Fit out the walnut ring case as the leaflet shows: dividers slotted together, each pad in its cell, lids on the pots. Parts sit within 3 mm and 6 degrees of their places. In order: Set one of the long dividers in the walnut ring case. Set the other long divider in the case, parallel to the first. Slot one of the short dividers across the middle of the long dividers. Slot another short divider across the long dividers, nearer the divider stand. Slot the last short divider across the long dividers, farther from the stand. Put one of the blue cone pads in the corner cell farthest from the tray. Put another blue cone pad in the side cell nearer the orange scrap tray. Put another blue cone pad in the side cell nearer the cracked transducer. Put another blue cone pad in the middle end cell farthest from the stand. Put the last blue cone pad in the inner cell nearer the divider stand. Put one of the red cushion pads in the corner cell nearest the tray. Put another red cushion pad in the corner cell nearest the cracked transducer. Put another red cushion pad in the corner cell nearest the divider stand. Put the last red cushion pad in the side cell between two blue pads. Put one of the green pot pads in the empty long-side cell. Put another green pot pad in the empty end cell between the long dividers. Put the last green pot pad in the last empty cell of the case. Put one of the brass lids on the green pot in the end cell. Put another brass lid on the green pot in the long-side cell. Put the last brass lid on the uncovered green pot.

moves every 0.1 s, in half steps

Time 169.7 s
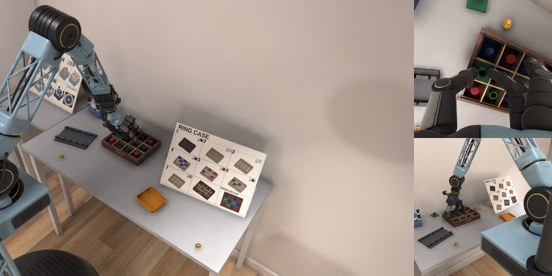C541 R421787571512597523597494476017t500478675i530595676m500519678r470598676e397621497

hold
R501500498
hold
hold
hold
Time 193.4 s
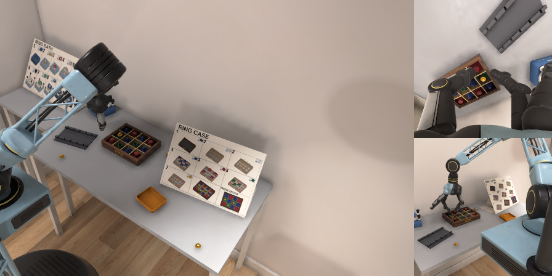C541 R399766558498600504456495590030t500472675i530624657m500526678r470625657e437634466

R395496434500462500500e481474488
R395506434500462500500e484482497
R395514434499462502500
R397524435499462502500
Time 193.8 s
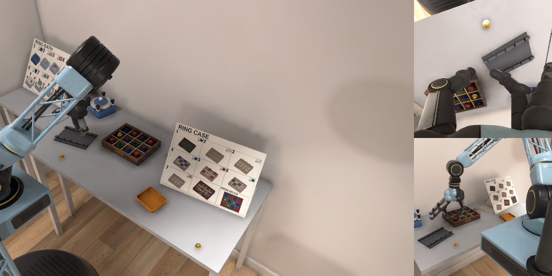C541 R378767545497600504434495575030t500472675i530624657m500526678r470625657e433629465

R400534438499464502500e483500535
R409552442499468502500e486512552
R423568451499472502500e490524566
R446572466499478502500e493532569
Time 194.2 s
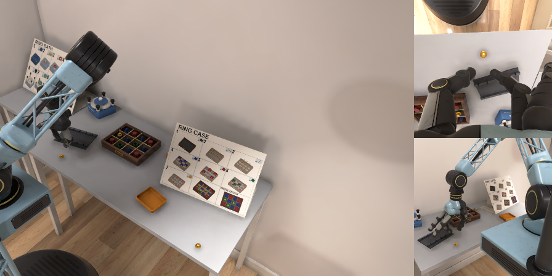C541 R361778534496600503419495559030t500472675i530624657m500526678r470625657e429630475

R466566481500484500500e498536560
R486548491e502530542
R495530496e503520524
R501514498e503508509
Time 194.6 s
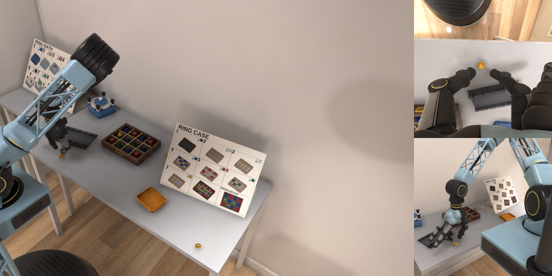C541 R358787532496600503416495555030t500472675i530624657m500526678r470625657e429636485

Re501502503
hold
hold
R502510501t500503500m500497500
R504522499t500504500m500496500
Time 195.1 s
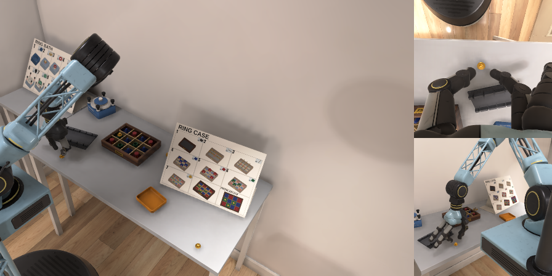C541 R358788532496600503416495555030t500472675i530624657m500525678r470625657e429637485

R504532499499500502500
R504532499t500504500m500496500
R503526499t500504500m500496500
R502518501t500504500m500496500
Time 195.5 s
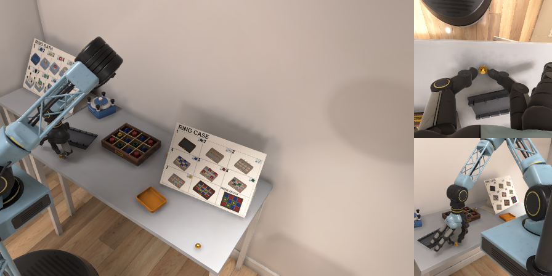C541 R359794532495600503416494555020t500477675i530624657m500520678r470625657e430641489

Rt500504500m500496500
Rt500504500m500496500
Rt500504500m500496500
Rt500504500m500496500
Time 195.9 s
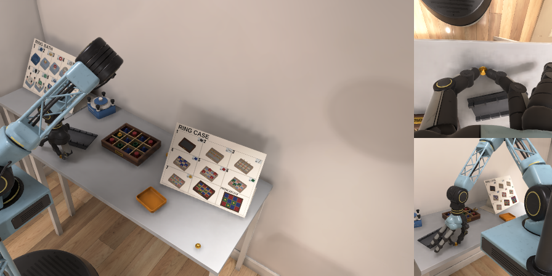C541 R359795532495600503416494555011t500481675i530624657m500516678r470625657e430641490

Rt500504500m500496500
Rt500501500m500498499
Rt500503499i500496503m500493497r500496504
Rt500504498i500493506m500492496r500493506
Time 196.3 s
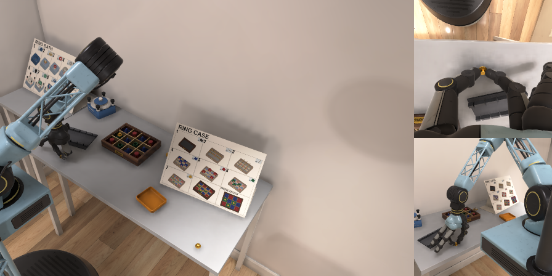C541 R359795532495600503416494555008t500483676i530622659m500514678r470623658e430641490

Rt500506497i500493506m500490496r500493506
R500488500t500507497i500492506m500490496r500492506
R500464500i500492506m500489496r500492506
R516438503501504498500t500508498i500492506m500488496r500492506e496456446
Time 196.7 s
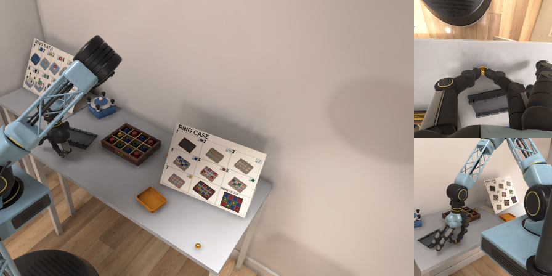C541 R359791532495600503416494555007t500484675i530613666m500513677r470613666e430639488

R539420510503510497500i500492505r500492505e500444420
R567422519506518495500t500508497i500492505r500492505e504446407
R590434528508524496500i500492505r500493504
R607454533506526494500i500492505r500492504
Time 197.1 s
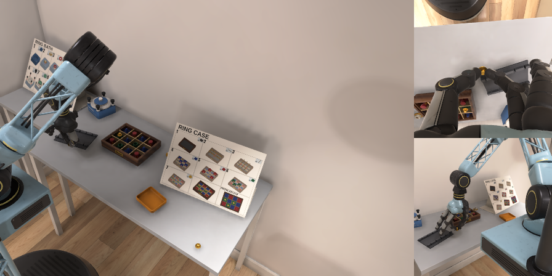C541 R373777536499600507424494565006t500484675i530604672m500514678r470604672e430629471

R618468537506528494500e506480439
R620480537507530492500i500497501r500494503e510490455
R620490537507530492500i500499500r500494503e508494469
R620498537507528490500e507500483
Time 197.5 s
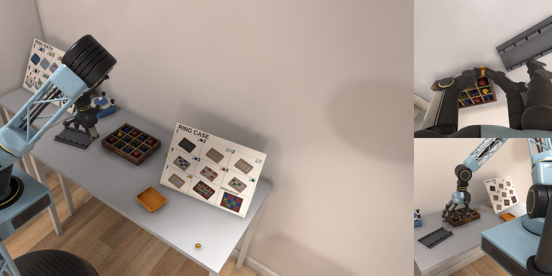C541 R398773544506599511438495579006t500484675i530599675m500514678r470597676e432626461

R620504539507528490500i500497501e511506493
R615512535507524492500e515514500
R603520532505520491500e519520508
R578528524504514493500i500498501
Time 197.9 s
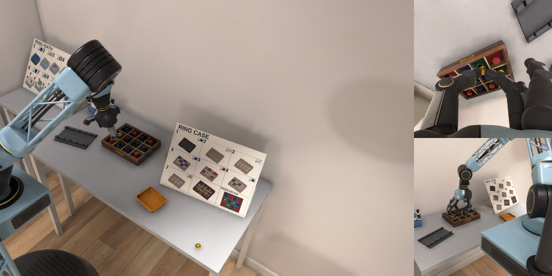C541 R420776551513598513451495587006t500484675i530596676m500514678r470595676e436629460

R549532517
R523526507501502498500
R506514502
hold
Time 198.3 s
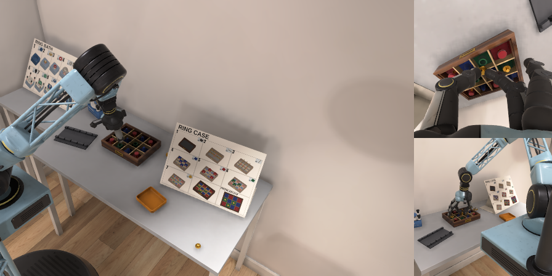C541 R424780552514598513453495588006t500484675i530595676m500514678r470595676e438633462

R500498500501500498500
hold
R497502501
R496516501503500497500
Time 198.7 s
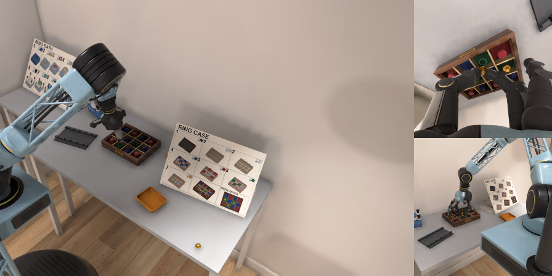C541 R424780553515598513453495588006t500484675i530595676m500514678r470595676e438633462

R494530500504500493500
R494534498502500492500
R496528499502500494500
R501518498
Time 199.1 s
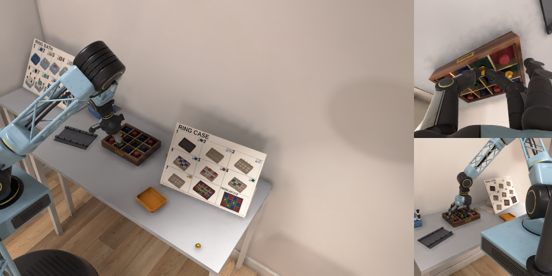C541 R424787552519597515453495588006t500484675i530595676m500514678r470595676e437634468

R500510500
R496504499
R495504496499500502500
R499502497495500511500e524520484
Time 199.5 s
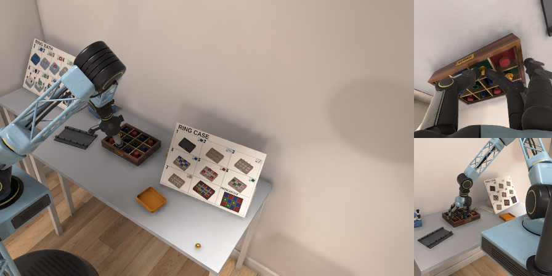C541 R423788552518597515453495588006t500484675i530595676m500514678r470595676e437634469

R508502502488500524500
R513504506484500531500
R513504506484500531500
R507504504489500522500
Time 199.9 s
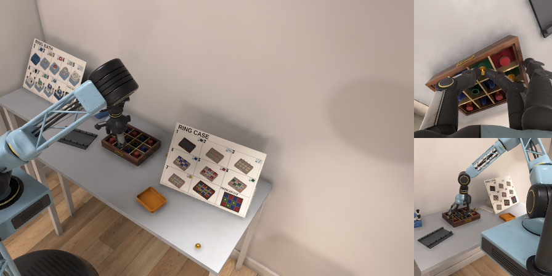C541 R424788553499600505454495589006t500484675i530595676m500514678r470595676e447644463

R503504503494500513500
R500502500
hold
hold
Rt500504499m500494498
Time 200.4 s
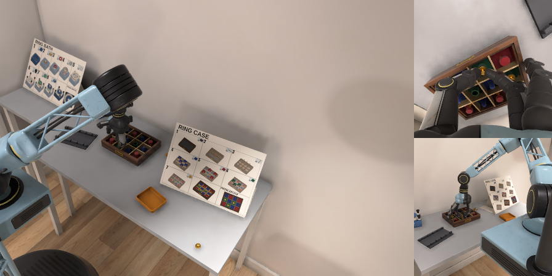C541 R425789553496600503454495589006t500484675i530595676m500514678r470595676e450648462

R500500500t500499500m500499500
Rm500501500
R500500500
Rt500499500m500501500
R500498500m500501500
R500492500t500498500m500502500
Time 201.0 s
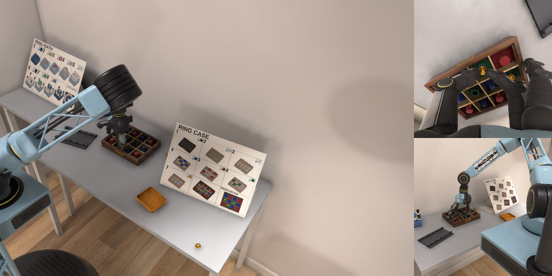C541 R425788553496600503454495589010t500482676i530595676m500516678r470595676e450648462

R500484500
R500472500i500509496r500508496
R500462500t500499500i500517491r500517491
R500458500i500519489r500520488
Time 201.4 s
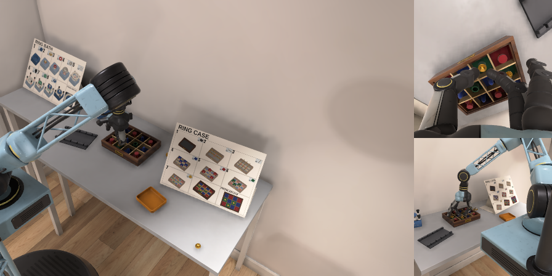C541 R425783553496600504454495589013t500481676i530603673m500517678r470602673e448645460

R500462500t500499500i500515490m500501500r500519487e495484482
R500476500i500512491r500513490
Ri500510492r500509492
Ri500507494r500505496
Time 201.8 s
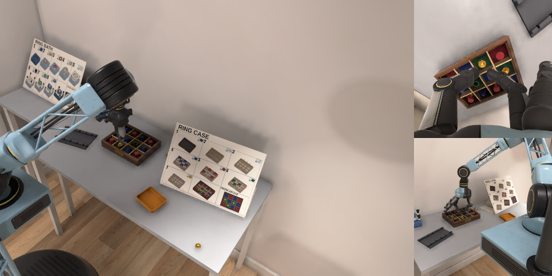C541 R425778553496600504454495589015t500480676i530620661m500518678r470621660e447642458

Ri500504496r500503497
hold
R504488493t500496500i500504497m500503500
R515470479t500493500i500503497m500507500r500505496
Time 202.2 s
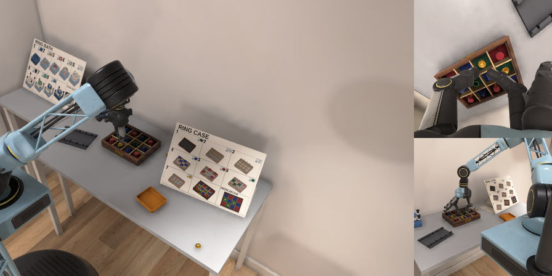C541 R425778553496600503454495589016t500479676i530621660m500519678r470620661e447642457

R535456454t500492500i500504496m500508500r500505496
R556458427500502500500e497472409
R570466409i500501499e500476393
R578474398500502500500m500501500e498482391
